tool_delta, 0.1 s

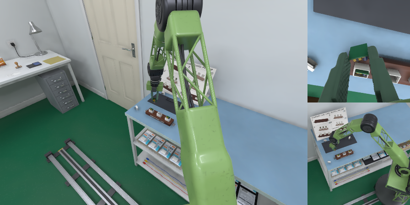R 7 638 833, -1 100 1, 99 1 -16, 27. Head -9 39. Camera 1525, 0 63 78, 100 0 0

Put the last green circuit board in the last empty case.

R446530497500499526494
